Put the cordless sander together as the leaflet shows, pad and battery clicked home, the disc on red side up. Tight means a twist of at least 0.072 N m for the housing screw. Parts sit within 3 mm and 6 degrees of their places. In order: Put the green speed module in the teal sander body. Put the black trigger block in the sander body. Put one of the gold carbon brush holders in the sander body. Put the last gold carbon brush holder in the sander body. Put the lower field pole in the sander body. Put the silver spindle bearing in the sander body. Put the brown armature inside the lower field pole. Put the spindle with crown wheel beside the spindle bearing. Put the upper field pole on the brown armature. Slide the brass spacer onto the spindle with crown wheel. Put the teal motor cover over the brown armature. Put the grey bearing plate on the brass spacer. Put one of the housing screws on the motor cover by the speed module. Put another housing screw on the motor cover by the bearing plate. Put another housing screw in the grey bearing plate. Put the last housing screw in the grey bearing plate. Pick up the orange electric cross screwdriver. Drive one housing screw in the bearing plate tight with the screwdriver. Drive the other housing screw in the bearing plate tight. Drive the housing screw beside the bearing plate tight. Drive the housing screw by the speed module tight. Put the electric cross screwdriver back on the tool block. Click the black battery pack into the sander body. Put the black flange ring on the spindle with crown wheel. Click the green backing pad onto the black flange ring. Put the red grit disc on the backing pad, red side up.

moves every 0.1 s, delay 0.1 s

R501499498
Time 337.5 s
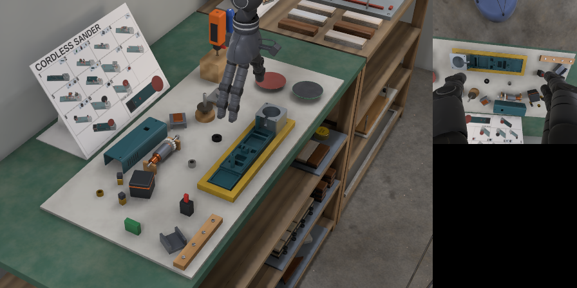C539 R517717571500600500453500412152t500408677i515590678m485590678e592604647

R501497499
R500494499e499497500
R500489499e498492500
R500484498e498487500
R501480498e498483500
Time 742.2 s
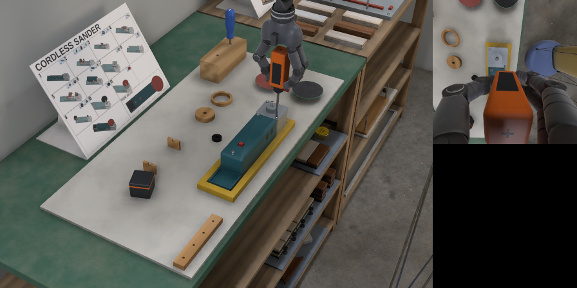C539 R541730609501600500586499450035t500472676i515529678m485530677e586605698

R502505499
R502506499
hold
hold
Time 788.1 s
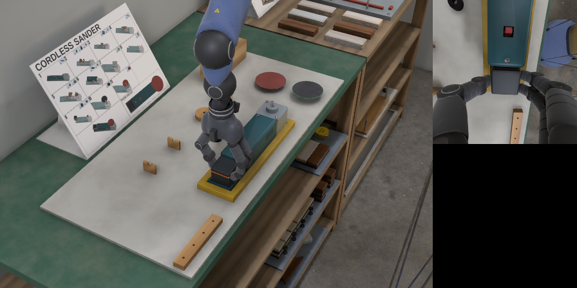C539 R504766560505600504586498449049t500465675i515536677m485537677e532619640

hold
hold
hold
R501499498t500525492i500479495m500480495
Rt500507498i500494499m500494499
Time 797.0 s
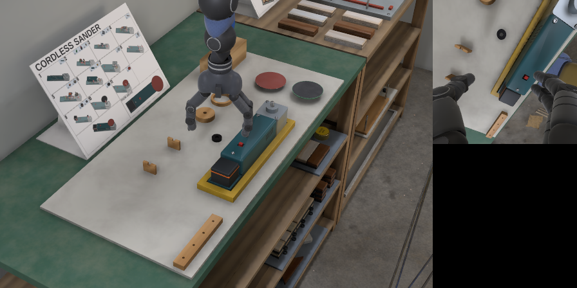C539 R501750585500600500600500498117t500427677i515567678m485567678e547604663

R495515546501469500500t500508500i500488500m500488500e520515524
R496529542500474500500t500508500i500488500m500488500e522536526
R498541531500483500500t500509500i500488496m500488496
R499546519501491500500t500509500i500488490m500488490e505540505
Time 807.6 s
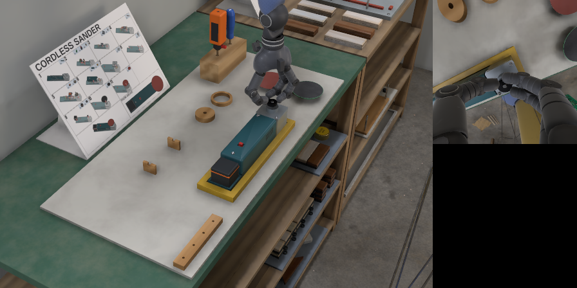C539 R538757620502600497587500550011t500478660i515504659m485521661e589618700

R501502498
R501501499
hold
hold
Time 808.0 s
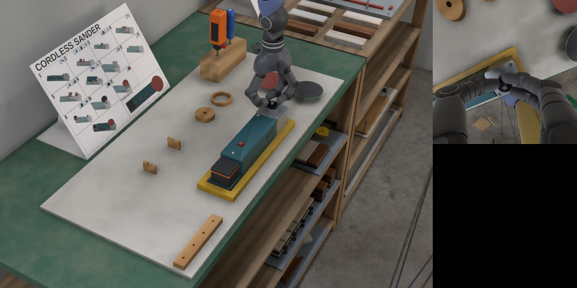C539 R538759620502600497587500550011t500478660i515504659m485521661e589618700

hold
Rt500502499m500497499
Rt500501500m500499500
Rt500498500i500502500m500502500
Rt500497500i500503500m500503500
Rt500495500i500506500m500505500
Rt500492500i500520501m500509500
Rt500496499i500519501m500505499
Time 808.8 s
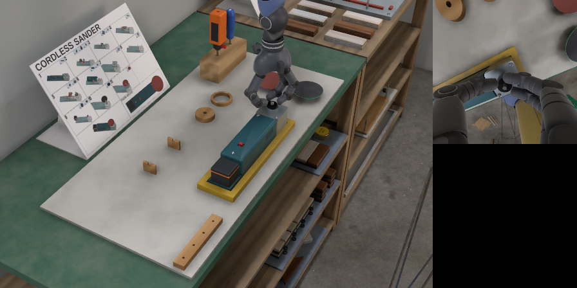C539 R538759620502600497587500550019t500474659i515508659m485524661e589618700

Rt500499499m500501499
hold
Rm500498500
Ri500501500
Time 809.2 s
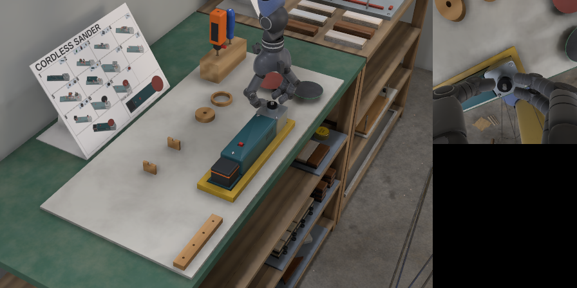C539 R538759620502600497587500550031t500472658i515525660m485527660e589618700

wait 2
R501497498
R501495498
R501492499
R501490499
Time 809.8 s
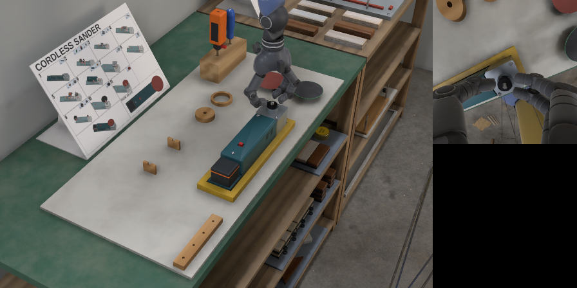C539 R538757620502600497587500550031t500472658i515526660m485526660e589618700

R501492499
hold
hold
hold
hold
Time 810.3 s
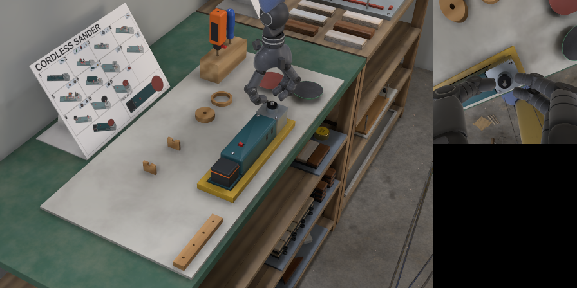C539 R538756620502600497587500550031t500472658i515526660m485526660e590617701

R506491505t500496500i500505500m500504500
R512483513t500490503i500513506m500513506
R522483526t500487512i500516516m500516516
R530489537501500500500t500478517i500524516m500524516
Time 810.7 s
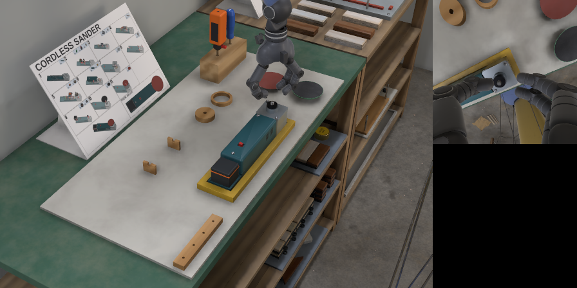C539 R542751626502600497587500550051t500463663i515537667m485537668e599615705

R534494543t500474513i500519509m500519509e556496523
R534497543501500501500i500518504m500517504e558497521
R534499543502500501500
R534501542i500506501m500506501
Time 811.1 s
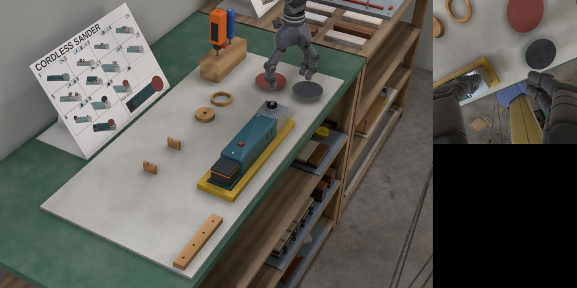C539 R554750642501600498587501550097t500438677i515559678m485558678e617613712

R532506540502500500500t500499500e561513512
R530514538
R525528531
R517539522
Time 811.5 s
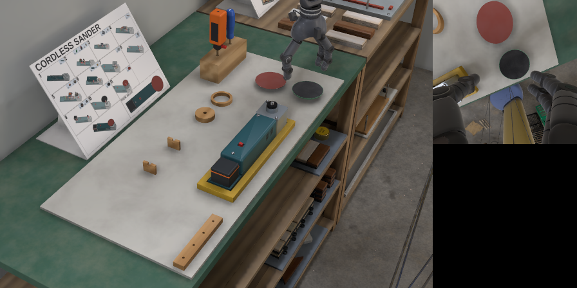C539 R568756661500600499587500550102t500437677i515562678m485561678e644618717

R510538512
R504526503501500501500
R501512499
hold
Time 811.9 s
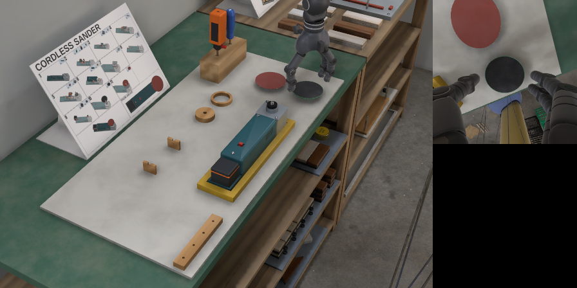C539 R570769664500600500586500550102t500437677i515562678m485561678e643622717

hold
hold
R501499499
hold
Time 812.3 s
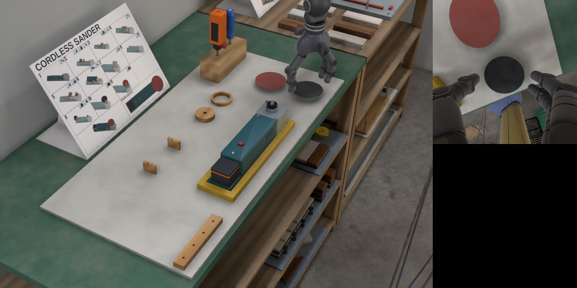C539 R571769664500600500587500550102t500437677i515562678m485561678e644622717

R500500498
R500499498
hold
hold
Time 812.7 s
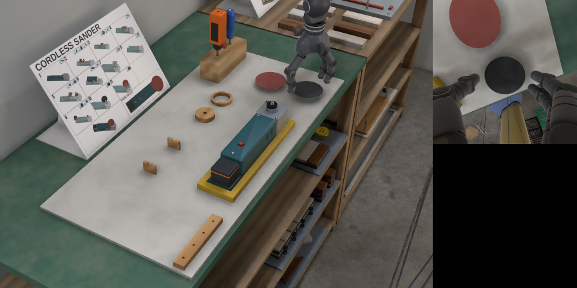C539 R570769664500600500587500550102t500437677i515562678m485561678e643622717

R501505499
R501510499
R501512499
R500510499e498508499
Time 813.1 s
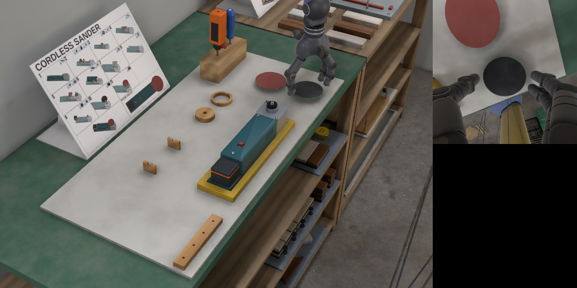C539 R571772664500600500586500550102t500437677i515562678m485561678e642623717

R500507498e500509499
R501504498
R501500499
hold
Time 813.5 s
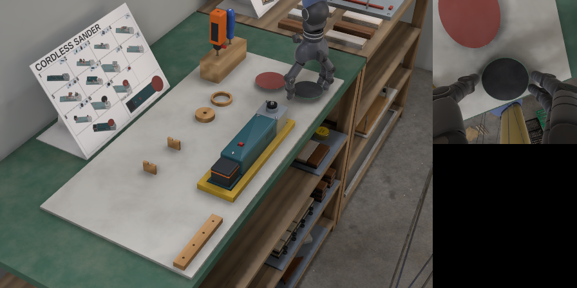C539 R570775664500600500586500550102t500437677i515562678m485561678e641626717

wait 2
Rt500506500i500495500m500496500
hold
Ri500495500m500495500
Ri500495500m500495500
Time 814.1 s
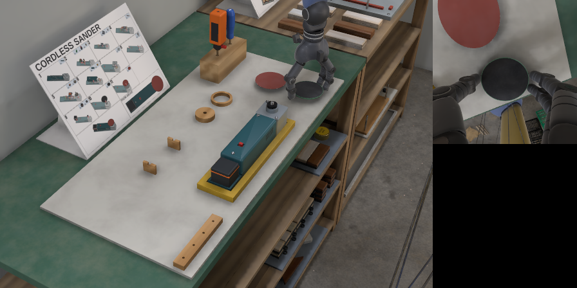C539 R570775664500600500587500550095t500441677i515559678m485559678e641626717

Ri500495500m500495500
Rt500497500i500499500m500500499
Rt500503500i500497500m500498500
Rt500510500i500494500m500494500
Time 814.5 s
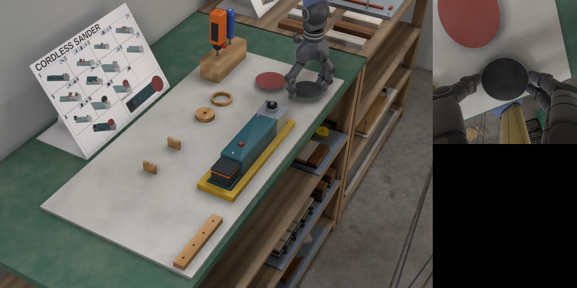C539 R570775664500600500587500550092t500440677i515555678m485555678e641626717

Rt500515499i500490500m500489500
hold
Rt500515499i500487499m500487499
hold
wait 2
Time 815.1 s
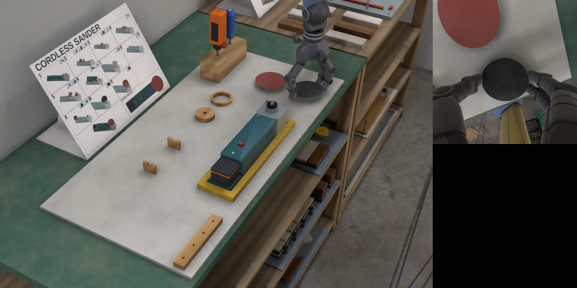C539 R570775664500600500587500550088t500443677i515554678m485554678e641626717

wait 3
R501496499
R501494499
R501492498
R500492498
R500494499
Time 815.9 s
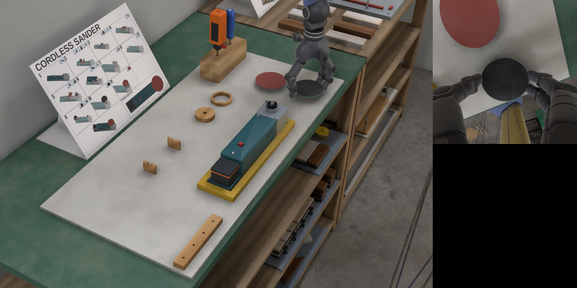C539 R571774664500600500587500550088t500443677i515554678m485554678e642625717

R500496499
hold
hold
R500486498
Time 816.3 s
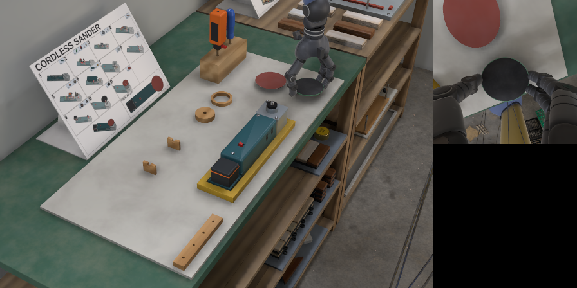C539 R570773664500600500587500550088t500443677i515554678m485554678e643625717

R499472497
R497458492
R496453484
R490454473e488488499
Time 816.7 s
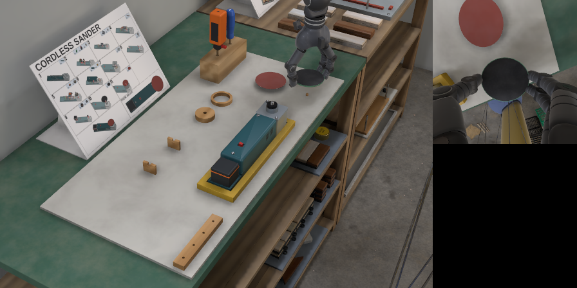C539 R569761662499600500587501550088t500443677i515554678m485554678e646623717

R485463463
R479477454
R478488449
R478495448
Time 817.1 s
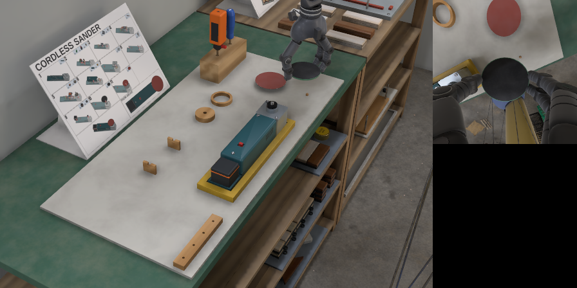C539 R562748644500600500587500550088t500443677i515554678m485554678e629619715

R479496447e441501484
R480496448501500500500
R479496447
R479496448
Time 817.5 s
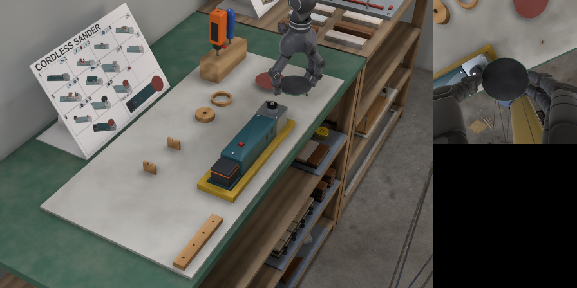C539 R552747623500600502587499550088t500443677i515554678m485554678e602620707

R480497451e449503475
R485500464e463502480
R492503478
R498502491
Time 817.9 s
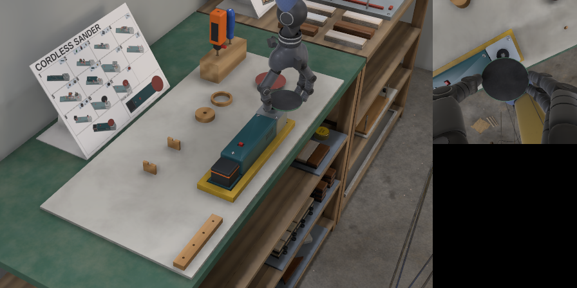C539 R546747607500600502587499550088t500443677i515554678m485554678e585621697

R501500497
hold
hold
R496499506
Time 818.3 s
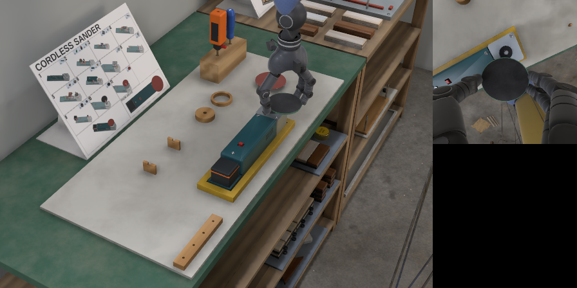C539 R546748607500600501587500550088t500443677i515554678m485554678e584622697

R491499514
R489500519
R490500519
R491499517500500501500
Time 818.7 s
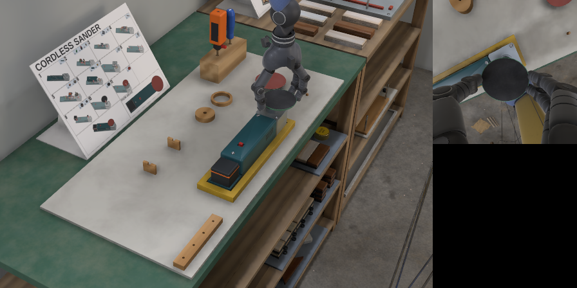C539 R542748613500600501587499550088t500443677i515554678m485554678e587621699

R492498514
R495499508
R497500504
R499499501
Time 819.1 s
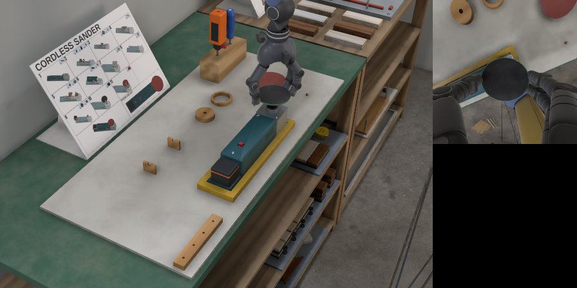C539 R539749618499600501587500550088t500443677i515554678m485554678e592621701

R500498500
hold
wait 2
R501499498
R501500498
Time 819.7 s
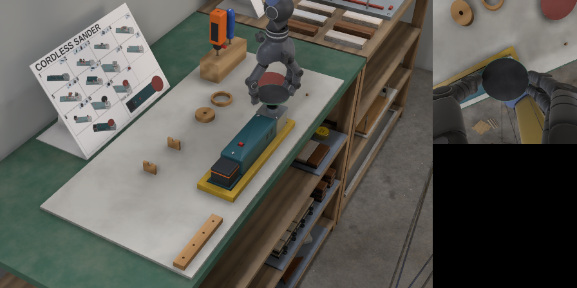C539 R538749619499600501587500550088t500443677i515554678m485554678e592621702

R501501499
R501501499
R501501499
hold
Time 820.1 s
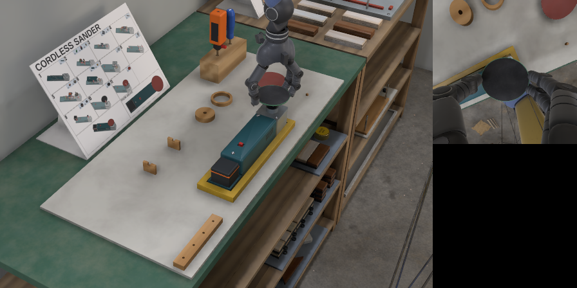C539 R539750619499600501587500550088t500443677i515554678m485554678e592622701

R501500499
R501501499
hold
R501500498
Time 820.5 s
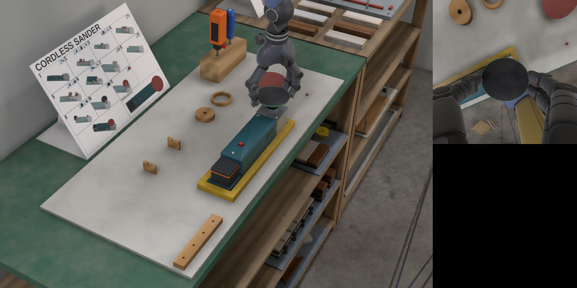C539 R539750619499600501587500550088t500443677i515554678m485554678e592622701

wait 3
Rt500507500i500494500m500494500
Rt500499500i500499500m500499500
Rt500499500i500502500m500502500
Rt500498500i500503500m500503500
Rt500497500i500504500m500504500
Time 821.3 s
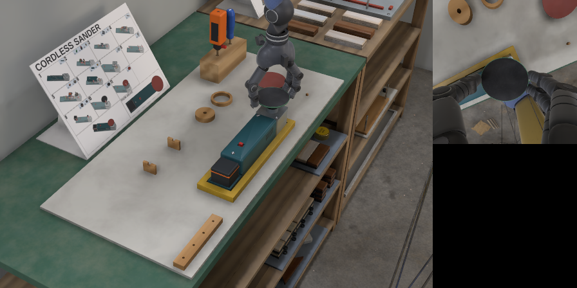C539 R539751619499600501587500550091t500441677i515555678m485555678e592622701

Ri500503500m500503500
Ri500503500m500503500
Rt500501500
Rt500501500
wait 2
R501496499
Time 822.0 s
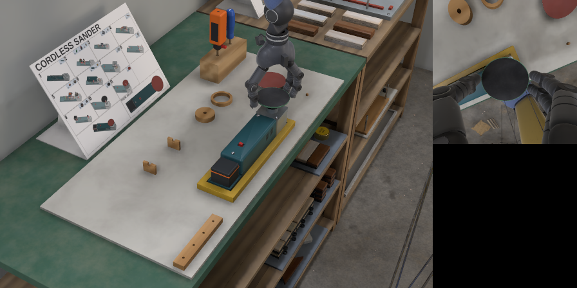C539 R539751619499600501587500550098t500439677i515559678m485559678e592622701

R501493499e502495501
R500489499
R500486499
R501490499
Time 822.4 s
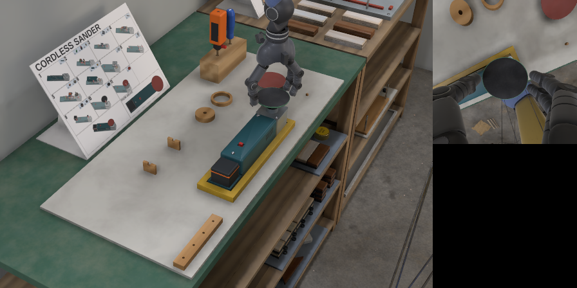C539 R538749619499600501587500550098t500439677i515559678m485559678e592620701

hold
R501498498
hold
Rt500513500i500489500m500489500
Rt500529500i500479500m500479500
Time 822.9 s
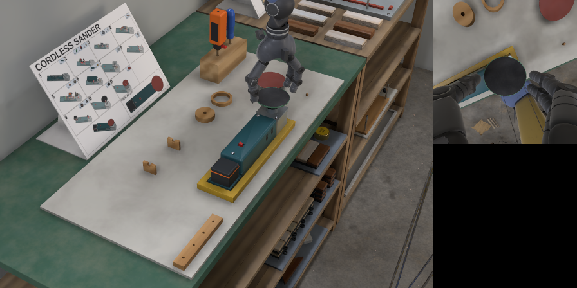C539 R539746619499600501587500550098t500439677i515559678m485559678e592619702

Rt500527500i500479500m500480500
Rt500518499i500482500m500482500
Rt500508500i500486500m500486500
Rt500503500
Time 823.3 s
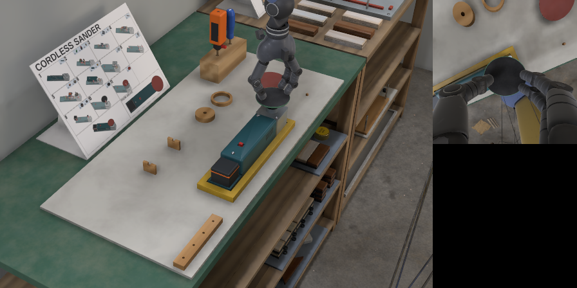C539 R539746619499600501587500550045t500468676i515536678m485536678e592619702

hold
hold
hold
hold
R497499496500500498500
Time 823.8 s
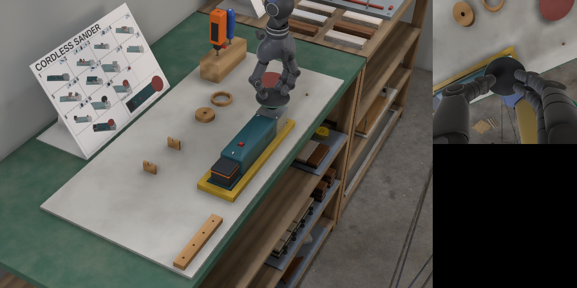C539 R539746619499600501587500550036t500470677i515529678m485529678e592619702

R494499494501500497500
R495500495
R499502497
R501503499
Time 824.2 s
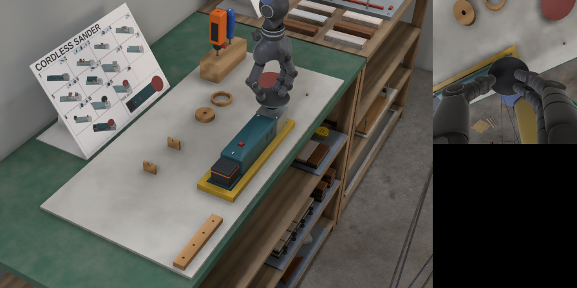C539 R537747618502600502587497550036t500470677i515528678m485529678e588619699

R502504499
R502505499500500499500
R502507499
R501509500
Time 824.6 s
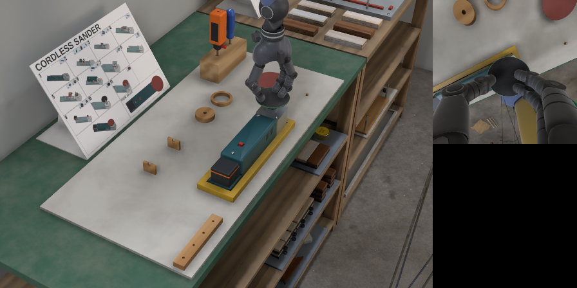C539 R537747617502600502587498550036t500470676i515528678m485529678e588620699

R502510500t500501501i500501501m500500501
Rt500502501
Ri500501502m500500502
hold
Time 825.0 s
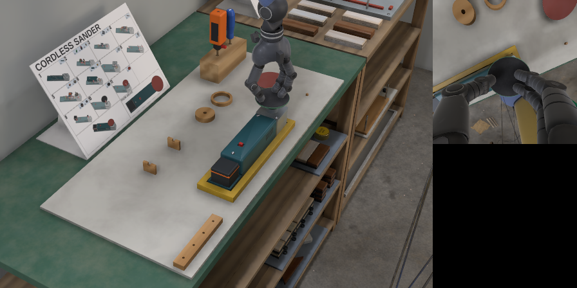C539 R536748617502600502586497550036t500470677i515529678m485529678e588620699

hold
R503506499t500488492i500510487m500509487
R503503499t500493487i500506482m500506482
R502497499t500495483m500505484
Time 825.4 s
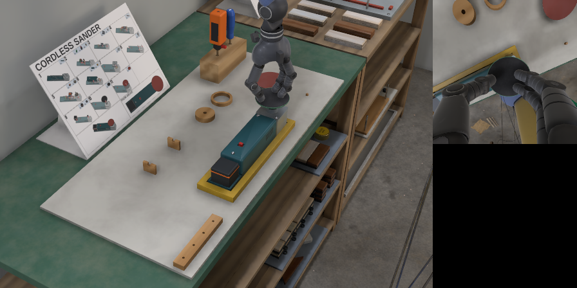C539 R536748618502600501587497550038t500469675i515529676m485529676e588620699

R502489498t500503490i500507500m500507500
R502487498t500508499i500497502m500498502
R501489498t500494506i500497498m500498498
R500491498t500496500i500497495m500497495
